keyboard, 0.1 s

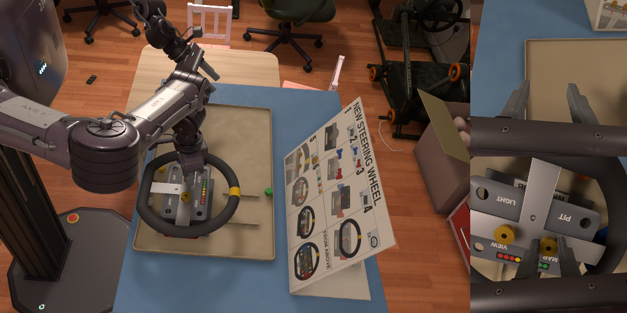R -55 825 641, 0 100 0, -33 0 95, 22. L -4 787 977, 74 66 -14, -18 0 -98, 48. Base. Camera 919, 6 75 66, 100 -8 0

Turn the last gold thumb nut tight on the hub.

R> q11 z12
